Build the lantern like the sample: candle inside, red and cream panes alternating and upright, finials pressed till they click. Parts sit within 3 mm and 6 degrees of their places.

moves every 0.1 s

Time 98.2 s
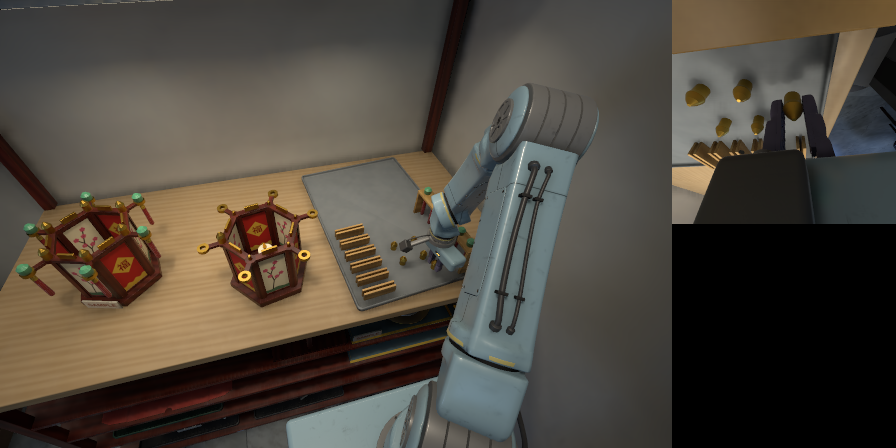C546 R566674382500600500542500409019e566552343

R463466494
R459469493
R458472492
R456473492e477482483
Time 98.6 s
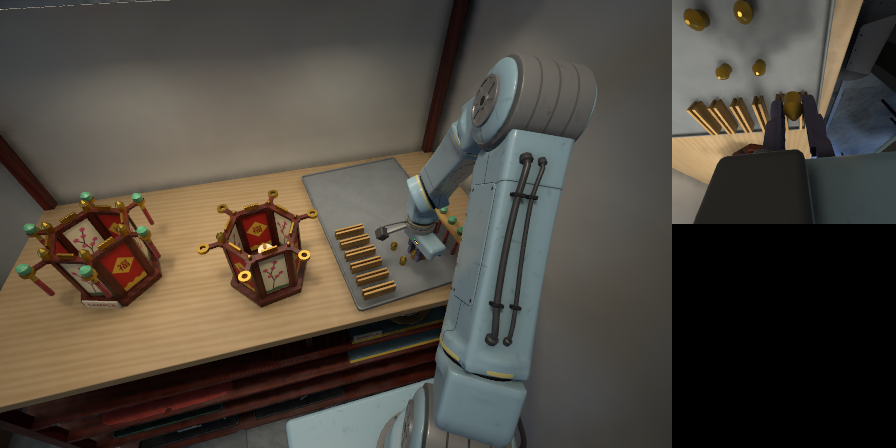C546 R549660379501600500542499409019e554541335

R455475492
R455475492
R454476491
R455477491
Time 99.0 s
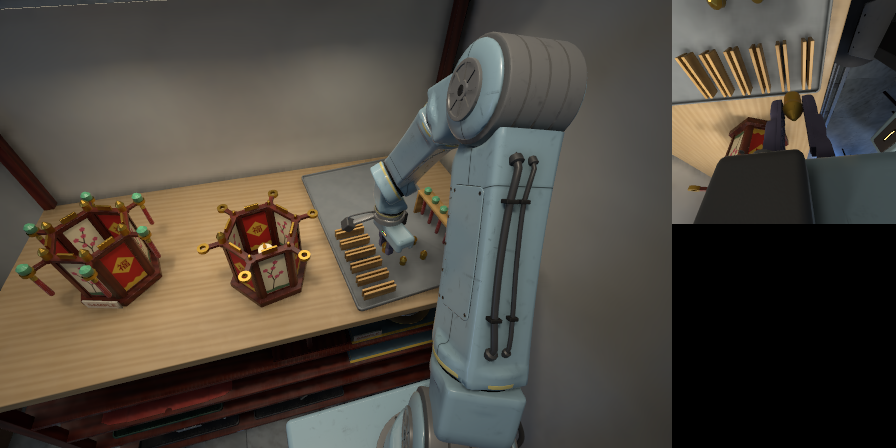C546 R531650376501600500542499409019e543534328

R454478492
R453479492
R452480491
R452481491e483495490
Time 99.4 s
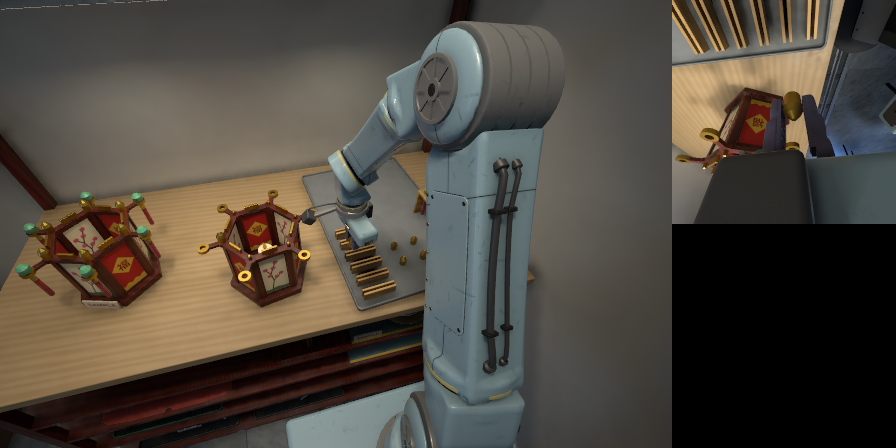C546 R508639372501600500542499409019e533530321

R452482491e484497493
R452483492
R451484491
R450486490
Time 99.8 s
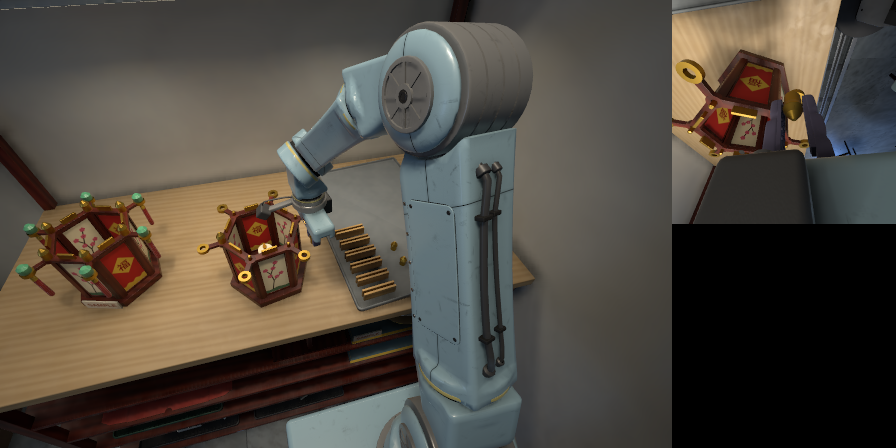C546 R487632368501600500542499409019e525529319

R451489491
R450492491
R450498491
R453506491e476512509
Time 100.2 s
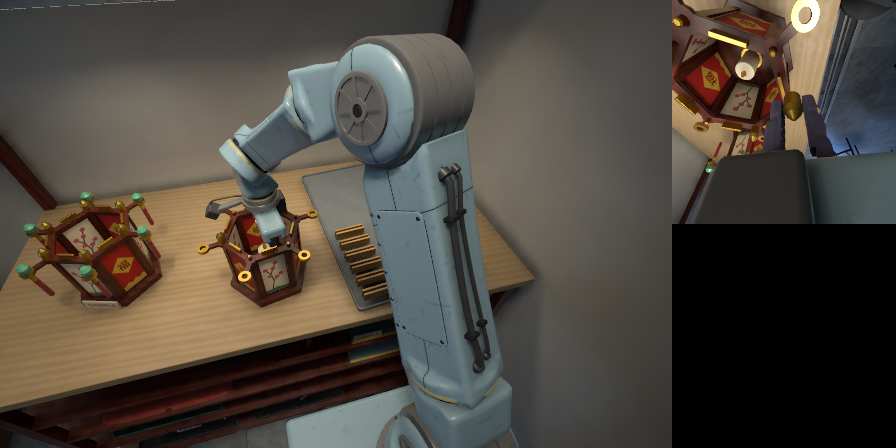C546 R465628364501600500542499409019e514532319

R466516493
R480522496
R492515499
R498505500
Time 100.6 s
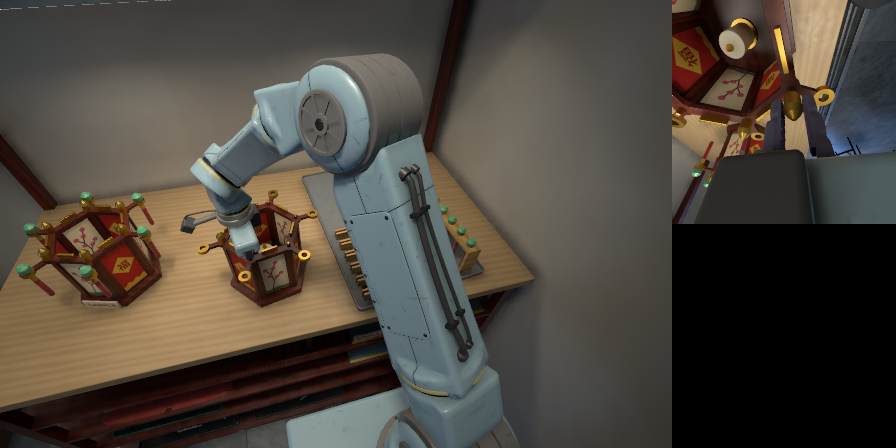C546 R455635362501600500542499409019e507537323

hold
hold
R500502500
R500503500
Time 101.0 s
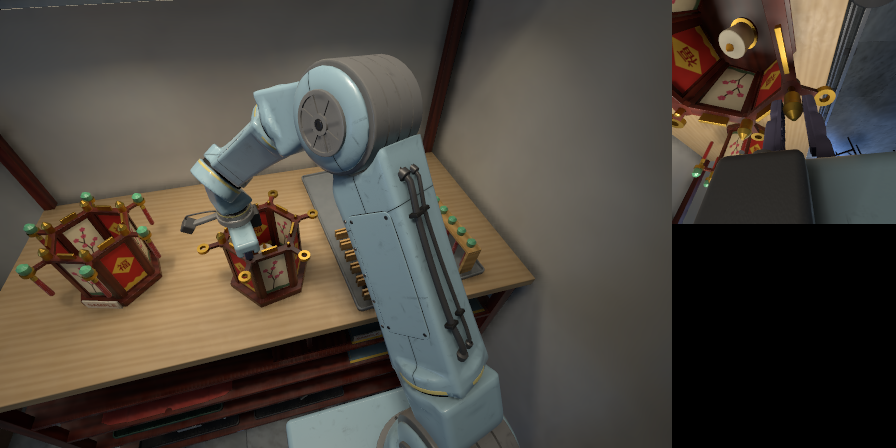C546 R454636362501600500542500409019e507537323

R500506500
R500509500
R500515500
R500518500
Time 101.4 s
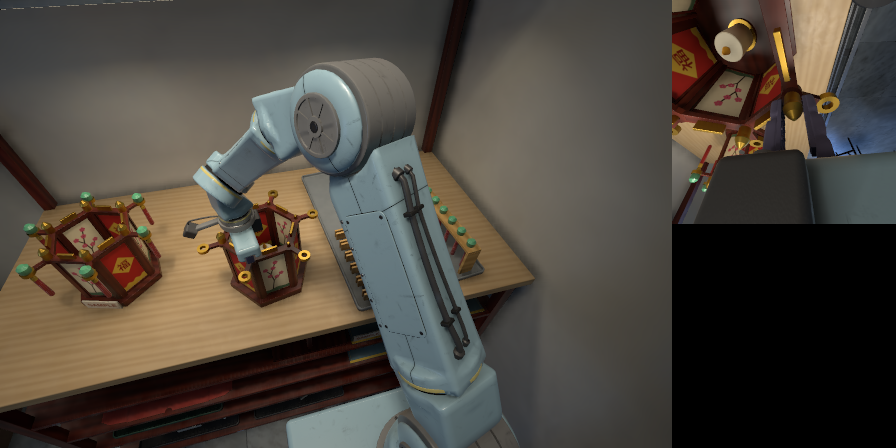C546 R454640362501600500542500409019e506538325

R501515500
R501516500
R501516500
hold
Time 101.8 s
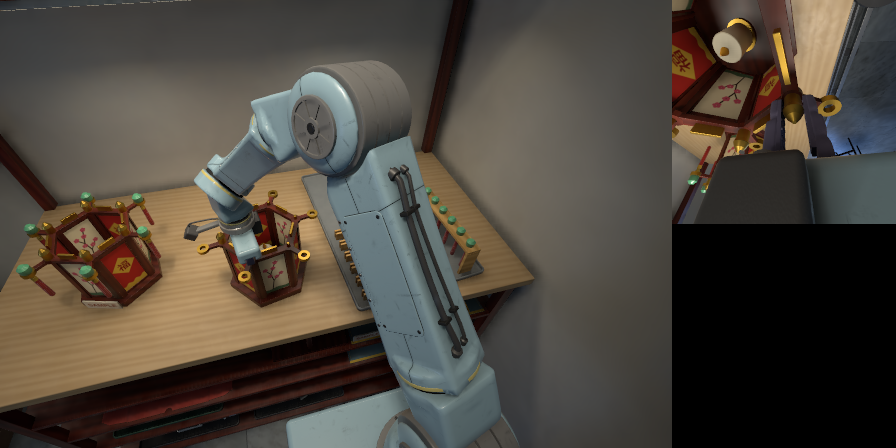C546 R454641363500600500542500409019e505539326

hold
hold
R501505500
R501499500
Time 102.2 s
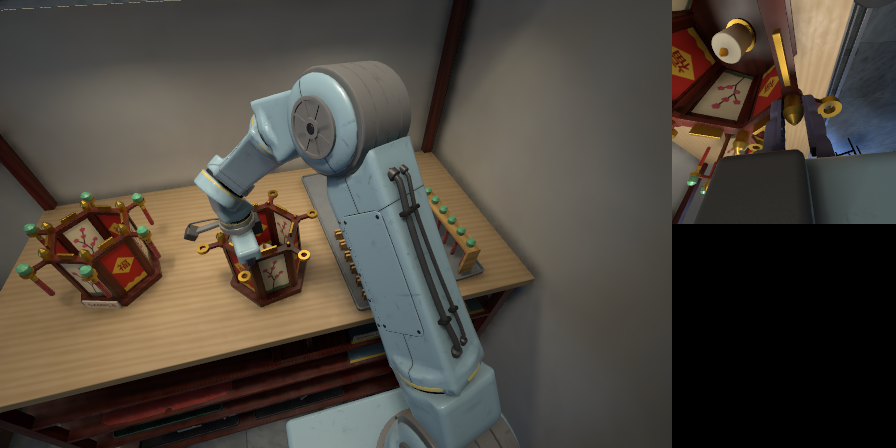C546 R454641362501600500542499409019e505539325

R501498500
hold
hold
R501498500500500500510
R501498500500500500509
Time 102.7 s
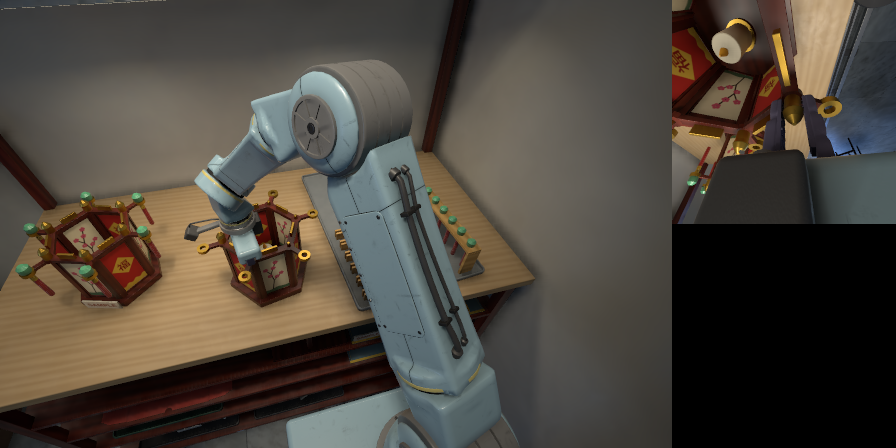C546 R454641362500600500542500409020e505539325

hold
hold
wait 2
R500495500
R500489501
